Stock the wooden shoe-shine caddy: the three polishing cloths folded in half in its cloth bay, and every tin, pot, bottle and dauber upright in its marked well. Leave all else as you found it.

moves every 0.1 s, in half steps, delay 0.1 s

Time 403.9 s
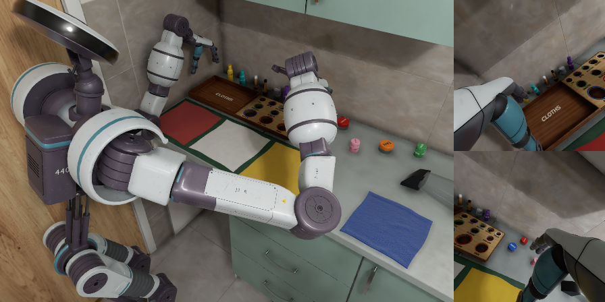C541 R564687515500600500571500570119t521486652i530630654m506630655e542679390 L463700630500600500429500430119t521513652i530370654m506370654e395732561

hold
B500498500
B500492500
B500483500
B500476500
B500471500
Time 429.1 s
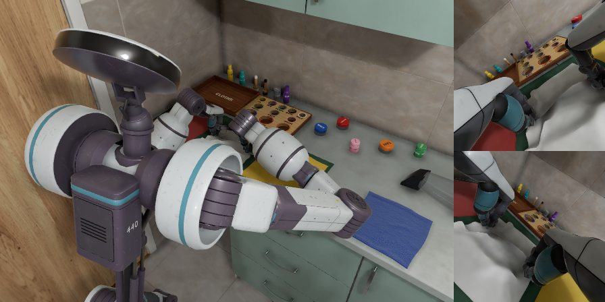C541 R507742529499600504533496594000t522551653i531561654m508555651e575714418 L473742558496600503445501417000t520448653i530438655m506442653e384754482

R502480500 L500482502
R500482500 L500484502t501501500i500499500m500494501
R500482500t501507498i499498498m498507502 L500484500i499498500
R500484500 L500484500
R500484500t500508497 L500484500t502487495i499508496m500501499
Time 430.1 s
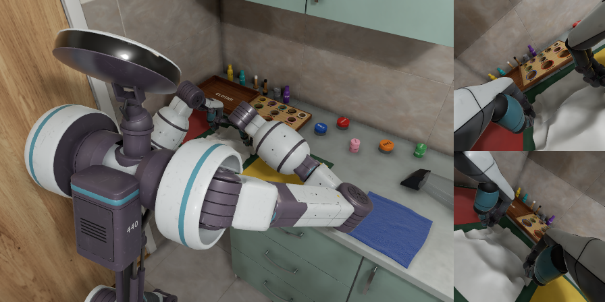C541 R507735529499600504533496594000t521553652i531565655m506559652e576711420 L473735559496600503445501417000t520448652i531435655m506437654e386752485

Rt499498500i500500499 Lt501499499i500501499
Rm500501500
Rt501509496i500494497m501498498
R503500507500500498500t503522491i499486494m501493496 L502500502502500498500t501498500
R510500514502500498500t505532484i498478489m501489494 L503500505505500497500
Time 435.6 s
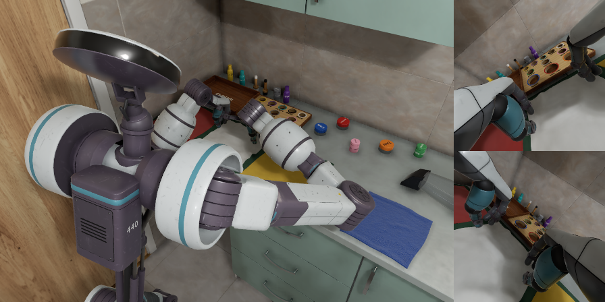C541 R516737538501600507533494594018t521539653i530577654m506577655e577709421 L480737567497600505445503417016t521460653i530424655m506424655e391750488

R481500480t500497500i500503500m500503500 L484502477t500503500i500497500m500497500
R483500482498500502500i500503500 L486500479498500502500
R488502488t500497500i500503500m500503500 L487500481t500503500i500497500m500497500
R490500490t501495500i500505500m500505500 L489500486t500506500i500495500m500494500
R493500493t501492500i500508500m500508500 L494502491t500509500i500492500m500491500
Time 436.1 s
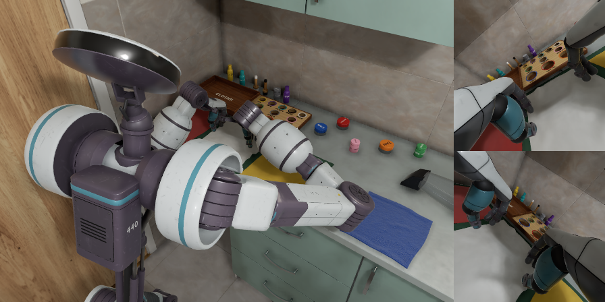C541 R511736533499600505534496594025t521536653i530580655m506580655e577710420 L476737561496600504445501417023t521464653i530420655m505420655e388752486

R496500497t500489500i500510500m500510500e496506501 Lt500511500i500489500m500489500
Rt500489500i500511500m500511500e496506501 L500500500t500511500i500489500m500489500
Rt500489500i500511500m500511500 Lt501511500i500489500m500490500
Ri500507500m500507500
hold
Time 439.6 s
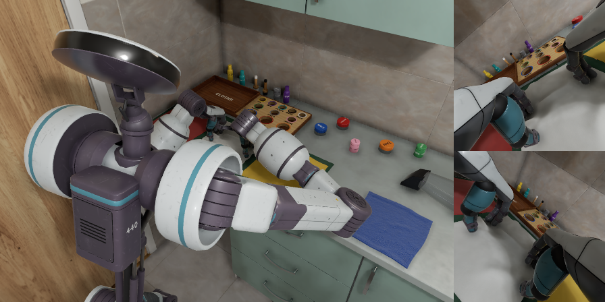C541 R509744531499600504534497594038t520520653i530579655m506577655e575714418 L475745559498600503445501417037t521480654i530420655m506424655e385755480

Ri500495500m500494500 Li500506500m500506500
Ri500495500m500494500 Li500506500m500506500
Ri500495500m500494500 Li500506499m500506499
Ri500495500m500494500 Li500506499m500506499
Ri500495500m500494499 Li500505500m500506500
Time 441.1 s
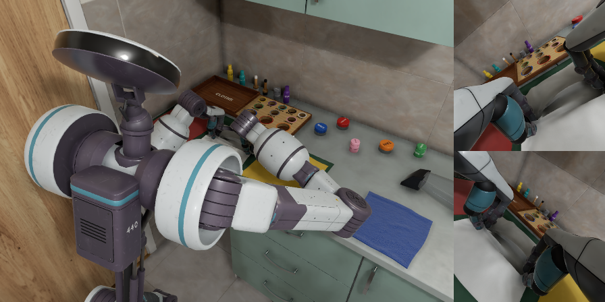C541 R509745531499600504534496594000t522538652i529558652m506557653e575714418 L475746559499600503445502417000t521463652i529444652m505445652e384755480

Rt504535487i499480490m501491495 Lt504466487i499520490
Lt504466487
Ri500479490 Lt504465487
Rt504528488
Rt504529488
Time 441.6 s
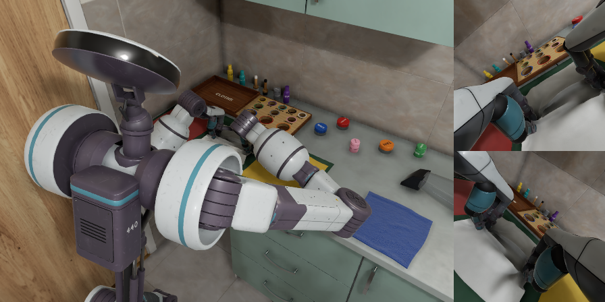C541 R509745532499600505533496594000t522546651i530556652m505556652e575714418 L475746559499600503445502417000t521461652i530444653m505445652e384755479

Lt504465486
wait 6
R504500501 L502502502
R504496501 L502496502
R502490502 L500490502
R500484500t505530488 L500484502
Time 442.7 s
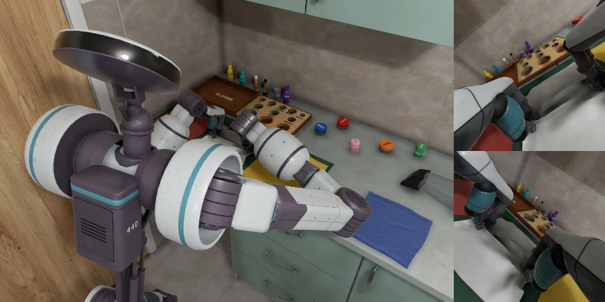C541 R509744532499600505534496594000t521546651i530556653m505555652e576713418 L475745560499600503445502417000t521461652i530443653m505445652e385755480

R500482500 L500482500
R500482500 L500482498
R500484500t505530487 L500484500
R500484500 L500482500
R500484500 L500482500
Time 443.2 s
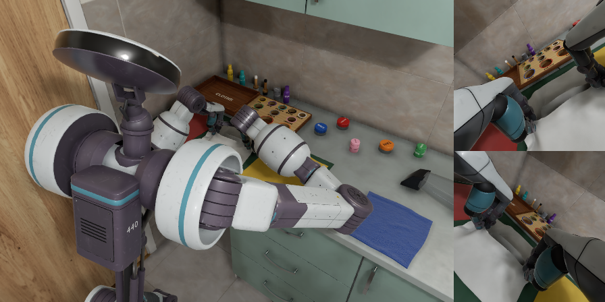C541 R509739532499600505534496594000t520547651i530557653m505556653e576712419 L475740560499600504445502417000t521461652i530443653m505445652e386754482

R500482500 L500484500
R500486500e497500506 L500488500
R500490500498500500500 L500490500
hold
R500498500 L500498500
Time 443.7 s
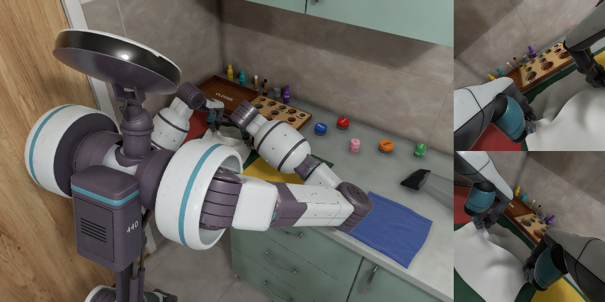C541 R509735532500600504534496594000t520547651i530557653m505556653e576711421 L475736560499600503445502417000t521461652i530443653m505445652e387753484

hold
hold
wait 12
R500492500502500500500 L500492500502500498500
R500482500 L500482500
R500470500502500498500 L500472498504500501500
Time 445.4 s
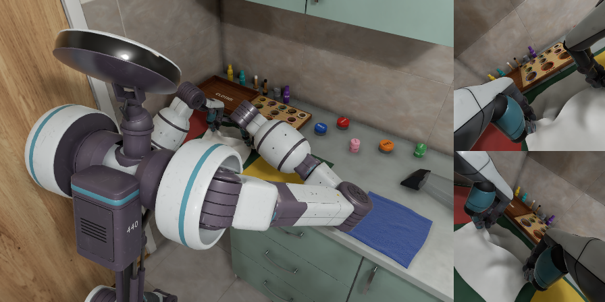C541 R509734532499600505534496594000t520547651i530557653m505556653e577710421 L475735560500600504445503417000t521461652i530443653m505445652e387753485

R500464500504500499500 L500464498506500501500
R500462500504500499500 L502462500506500499500
R502462500502500498500 L502462500506500499500
R502462502502500498500 L502462502504500501500
R501462504502500498500 L502462502504500501500
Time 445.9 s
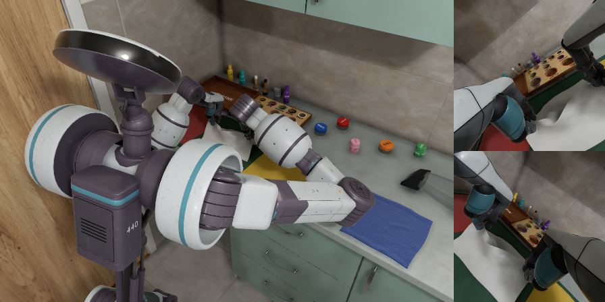C541 R509724532501600508534492594000t520547651i530557653m505556653e578706424 L475725560500600510445508417000t521461652i530443653m505445652e390750489

R503464505 L503464505
R503466505e500490510 L503466505
R504466509e497492514 L502468511
R503468515 L503470515
R504470521500500500500 L504472521
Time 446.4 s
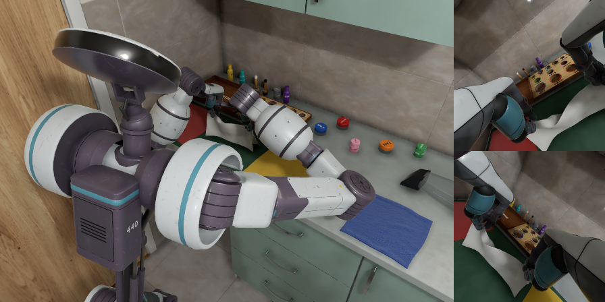C541 R510716533501600509533491594000t520547651i530557653m505556653e578703426 L476717561499599511445509417000t521461652i530443653m505445652e393746494

R505472527 L505470527
R505474529 L504472531
R503476529 L504476531
R503482525 L503482525502500500500
R504486519 L503486519
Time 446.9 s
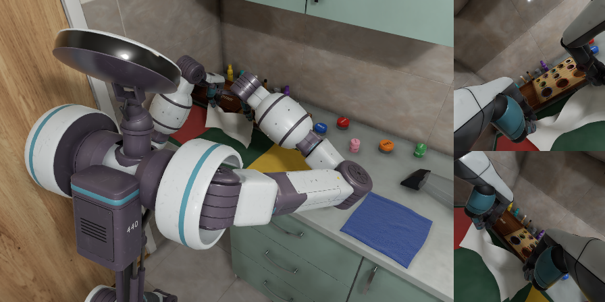C541 R511708541501600508533492594000t520547651i530557653m505556653e576699434 L477709569499599511445508417000t521461652i530443653m505445652e397740502

L500494510
hold
R500500500 L500500500
hold
hold
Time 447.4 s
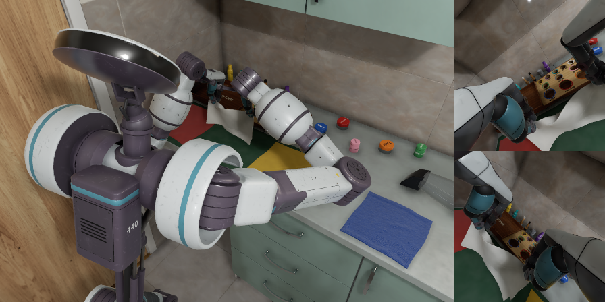C541 R512706543501600509533491594000t520547651i530557653m505556653e576698435 L477707571499599511445509417000t521460652i530443653m505445652e397739503

hold
hold
hold
hold
hold
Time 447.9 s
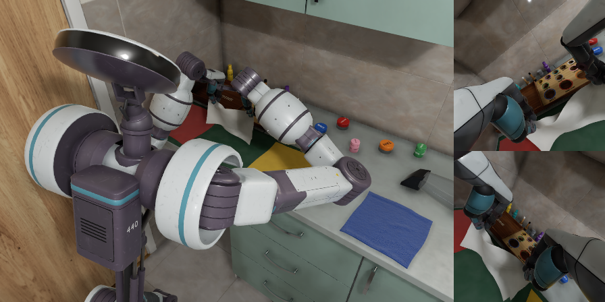C541 R512706543501600509533491594000t520547651i530557653m505556653e576698435 L477707571499599511445509417000t521460652i530443653m505445652e397739503

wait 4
R492498509 L495498507
R486496518 L486496518
R481494527 L481494527
R478492532 L475492534
R472490539e472500541 L472490541
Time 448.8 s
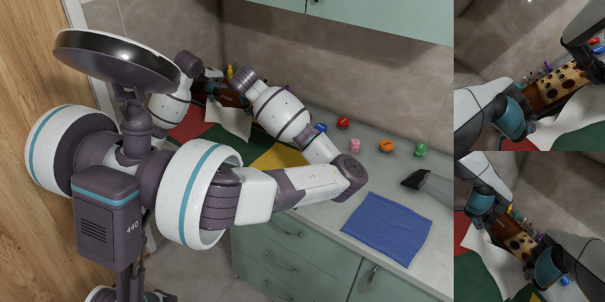C541 R509706546501600509533491594000t520547651i530557653m505556653e574697439 L475707574499599511445509417000t521460652i530443653m505445652e396738504

R471490545 L471490547
R470492551 L472492550
R471492554 L472492552
R476494552 L474492552
R478494551 L476494552
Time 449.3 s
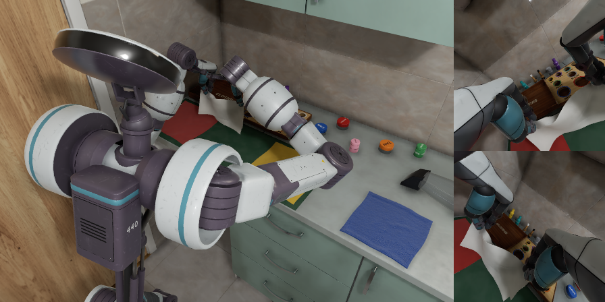C541 R502703559501600508533492594000t520547651i530557653m505556653e566696451 L467704587499599511444509417000t521460652i530443653m505445652e392734509

R478494551e467494536 L480496553
R480496553e467496536 L480494553
R482496553e469492535 L480496553
R484498552 L482500552
R484496552 L486496552
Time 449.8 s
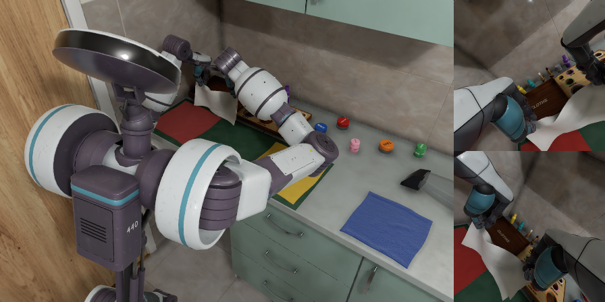C541 R496702573501600508533492594000t520547651i530557653m505556653e557693462 L461703601499599511444508417000t521460652i530443653m505445652e390728514

R486498552 L488498553
R490500551 L490500551
R490502551 L490500553
R494504554e479478524 L492502553
R495504556e487460526 L496502554
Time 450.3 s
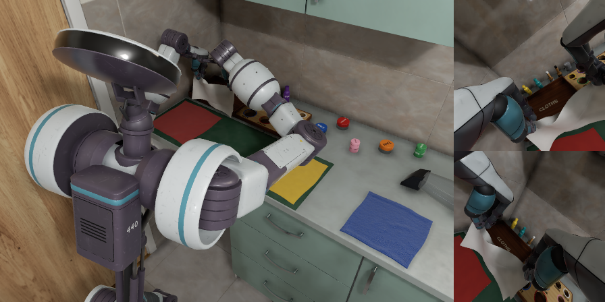C541 R493702587501600508533492594000t520547651i530557653m505556653e549688471 L458703616499599511444508417000t521460652i530443653m505445652e390722519

R500504555e495444524 L500506555
R502506555e495436524 L501508557
R506506556e492444523 L503508558
R508508554e482466521 L506506554
R507510548 L507510548
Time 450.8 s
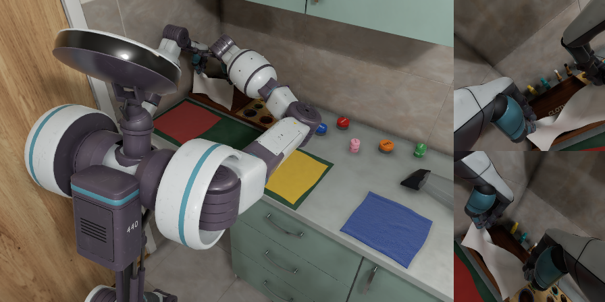C541 R493703604501600508533492594000t520547651i530557653m505556653e544673479 L458705633499599511444508417000t521460652i530443653m505444652e394713526

R506506542 L506506542
R506506534 L506506532
R503504525 L506502523
R504502511 L504502513
R502500502
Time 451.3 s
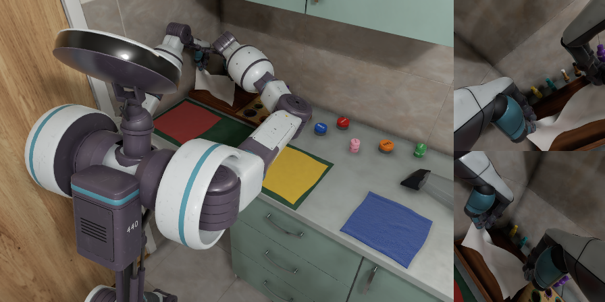C541 R494705614501600508533492594000t520547651i530557653m505556653e539671483 L460707642499599511444508417000t521460652i530443653m505444652e396708528

R500500500502500498500
hold
hold
hold
hold
hold
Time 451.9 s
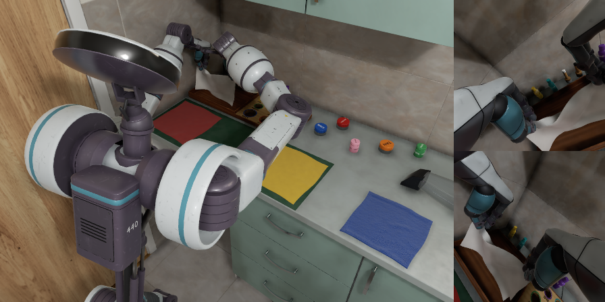C541 R494705614502600509533491594000t520547651i530557653m505556653e539671483 L460707642499599511444509417000t521460652i530443653m505444652e396709528

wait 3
R502506500 L500506502
R502514502 L502512502
R502522502 L504520503
R502524502 L504524503
R502526502 L502528502
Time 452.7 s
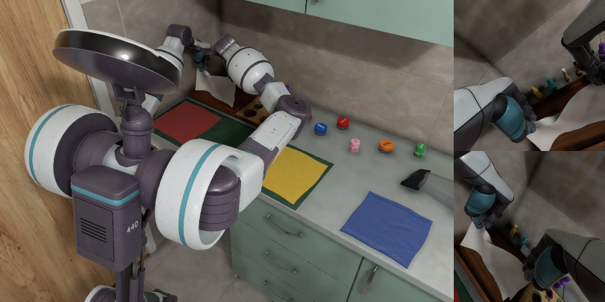C541 R494709614502600509533491594000t520547651i530557653m505556653e539673482 L460710642499599511444509417000t521460652i530443653m505444652e396710528

R502526502 L500528500
R500526500 L498528500
R498526498e503504496 L498526500
R498526498e507498497 L498524498
R497526495e507496497 L497524495
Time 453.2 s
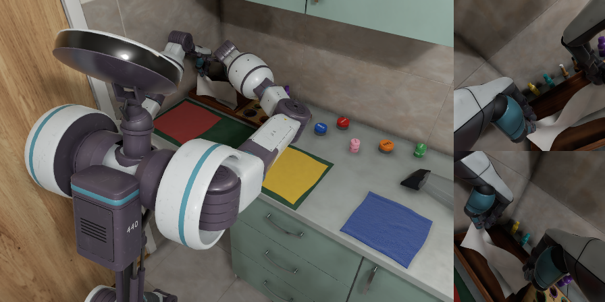C541 R494716614502600509533491594000t520547651i530557653m505556653e539674482 L460717643499599511444509417000t521460652i530443653m505444652e395713526

R495528493 L495528493
R495522493 L493524493
R495520493500500502500 L493520493
R495516493 L495514495
L498506498
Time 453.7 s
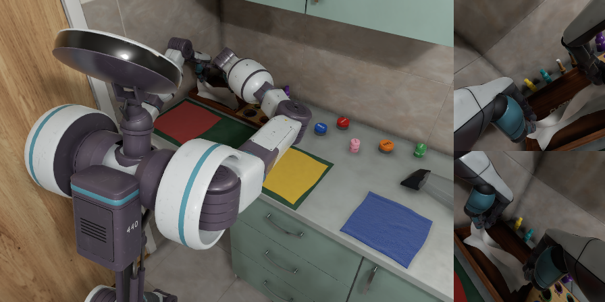C541 R493722612501600509533491594000t520547651i530557653m505556653e540677481 L459723641499599512445509417000t521460652i530443653m505444652e393717523

hold
hold
hold
R503504505 L503504505
R506508509 L508508510
R511512514 L513512515
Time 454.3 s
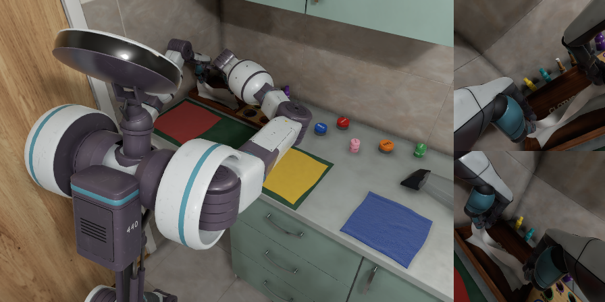C541 R493723612501600509533491594000t520547651i530557653m505556653e540677481 L459724641499599512445509417000t521460652i530443653m505444652e394717523

R515514517 L515514517
R517516519 L517516519
R517518519 L516518521
R517518519 L516518521
R516518521 L516518521
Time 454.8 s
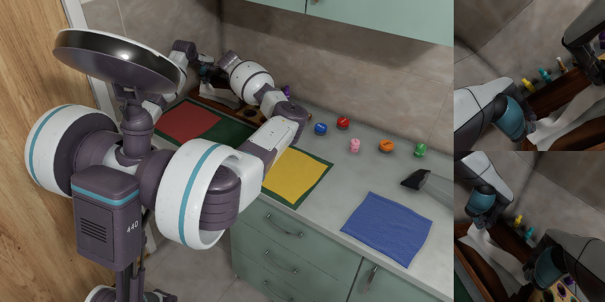C541 R498727617501600509533491594000t520547651i530557653m505556653e537677482 L463728646499599511444509417000t521460652i530443653m505444652e399713525

R516518521 L517518519
R516518521 L517516519
R517518519 L515518519
R519518520 L513520519
R519520520 L513518519
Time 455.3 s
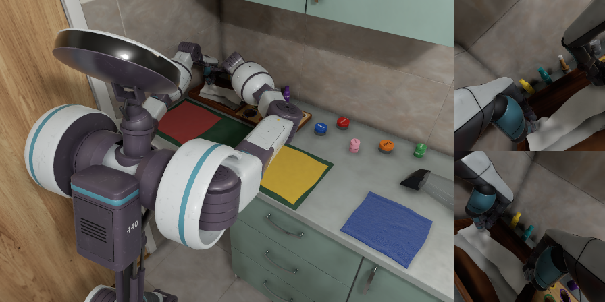C541 R501732623501600509533492594000t520547651i530557653m505556653e533678484 L467733651499599511444508417000t521460652i530443653m505444652e403710527

R516518521 L515518517
R514518521 L515520515
R516518521 L513520515
R517518519 L511516516
R515516517 L510516514
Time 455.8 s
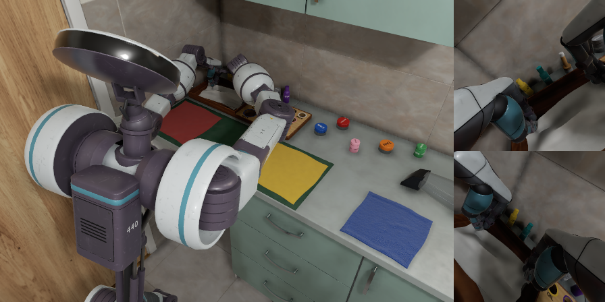C541 R506737628501600509533492594000t520547651i530557653m505556653e527678487 L471738656499599511444509417000t521460652i530443653m505444652e407706528

R512514512 L508512510
R506510509 L507508507
R505504505
hold
hold
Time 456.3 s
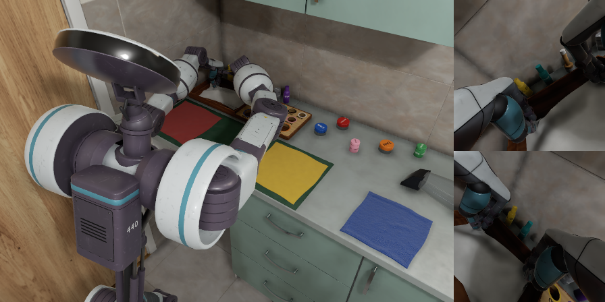C541 R509740632501600509533491594000t520547651i530557653m505556653e522678489 L473741658499599511444509417000t521460652i530443653m505444652e410703530

hold
L504502503
L507502507
L508500510500500498500
L508500512
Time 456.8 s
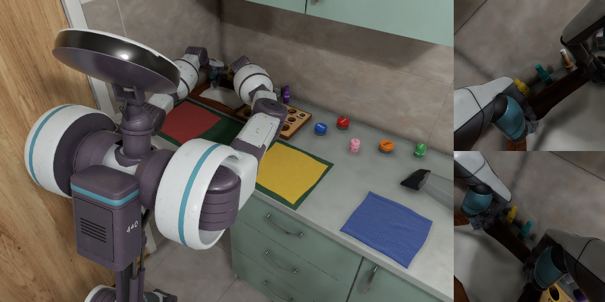C541 R509740632501600509533491594000t520547651i530557653m505556653e522678489 L474741659499599511444509417000t521460652i530443653m505444652e410702530

L508500514
L508500514502500500500
L508500512
L508502512
L508500512502500498500
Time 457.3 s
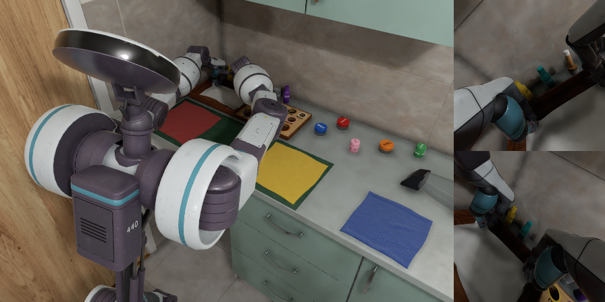C541 R509740632501600509533491594000t520547651i530557653m505556653e522678489 L476742663499599512444510417000t521460652i530443653m505444652e414695532

L507500507
hold
hold
hold
R498494498 L496496497
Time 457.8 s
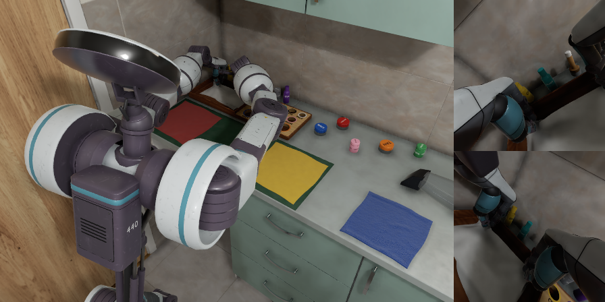C541 R509740632501600509533491594000t520547651i530557653m505556653e522678489 L477742664500599513444511418000t521460652i530443653m505444652e415693533

R496488497 L495488493
R495482495 L492482490
R493480493 L490478486498500500500
R494478491 L489478484
R490476490 L487474483498500502500
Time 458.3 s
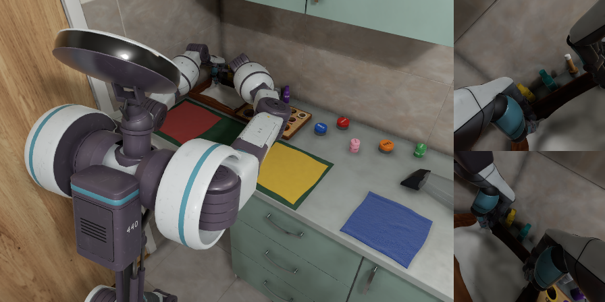C541 R508735630501600509533491594000t520547651i530557653m505556653e526676488 L475737661500599513445511417000t521460652i530443653m505444652e412698531

R490472488 L483470481
R489468486 L484468479
R485466481e520496492 L483468474
R483464481e520496492 L481462474
R484462479 L477460471
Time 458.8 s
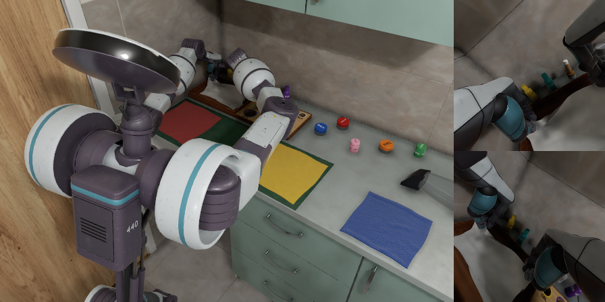C541 R504727626501600510533491594000t520547651i530557653m504556653e530675486 L471729655500599512444510417000t521460652i530443653m505444652e407703530

R482460478 L477460471
R480454476 L477456471
R479452473 L477452473498500502500
R475454471 L475452471
R475454471 L475454471
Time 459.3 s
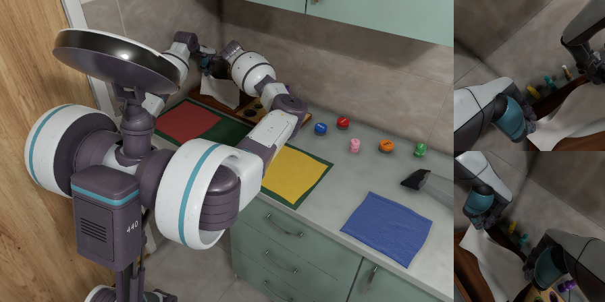C541 R498714619501600510533490594000t520547651i530557653m504556653e538671483 L464716647499599512444509417000t521460652i530443653m505444652e399709528

R475458469 L475458471
R473462468 L475462471
R474472466e511496494 L473472468
R472482466e511502494 L472482466
R467492461e511506494 L469490461
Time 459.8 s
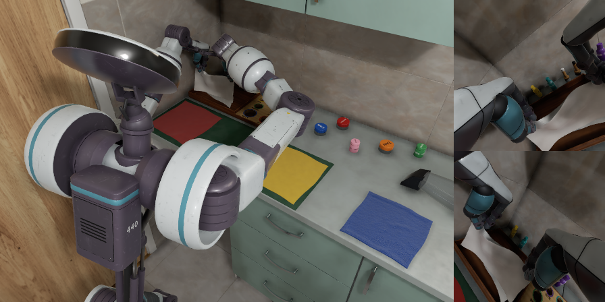C541 R492706611501600510533490594000t520547651i530557653m504556653e542668482 L457707639499599512445509417000t521460652i530443653m505444652e394711527

R464498456 L464498456
R460500452 L460502454
R460504452 L460504452
R469506461 L467506461
R480510476 L480512476
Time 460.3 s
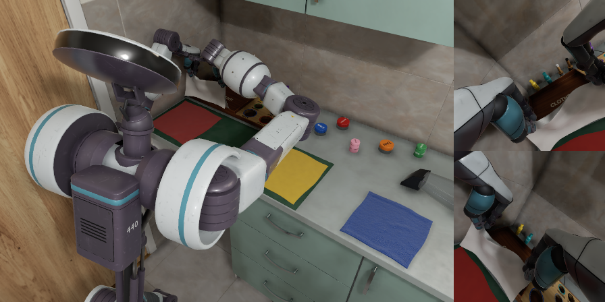C541 R482706599501599510533490594000t520547651i530557653m504556653e545670479 L447707627499599512445510417000t521460652i530443653m505444652e385720522

R495528495 L497530495
R510546512 L510544514
R520546524 L519546526
R525532531 L525532531
R530522536e487510504 L530522536
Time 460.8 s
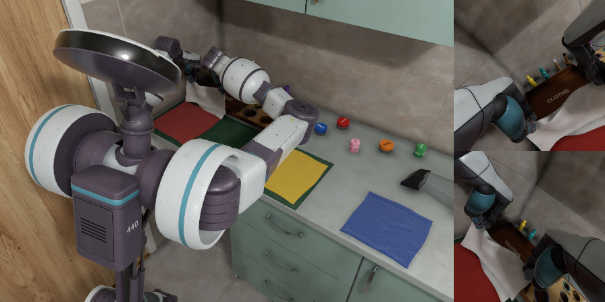C541 R484715601501600509533491594000t520547651i530557653m504556653e545674479 L449716630499599511445508417000t521460652i530443653m505444652e385723519

R533520539e487510506 L531520539
R533522541 L533520541
R533524539 L533524539
R531526539 L531524539
R530528536 L528528536
